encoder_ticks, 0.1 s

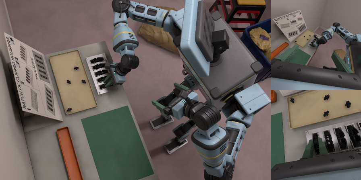R joints 104 56 -94 130 -137 82 89, 484 -245 44, 53 -9 -84, -17 -99 0, 18. L joints 114 35 -33 110 -71 85 6, 414 79 458, 15 -83 -54, -98 -19 2, 110. Torso joints 412. Base. Camera 891 389 1515, -32 -32 -89, -86 49 13
3235,2690,976,3531,489,2978,3063,18,3351,2443,1671,3297,1242,3016,2114,110,412,0,0,2048

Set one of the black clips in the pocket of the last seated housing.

3232,2689,975,3530,485,2977,3064,33,3351,2443,1671,3297,1242,3015,2114,110,412,0,0,2048
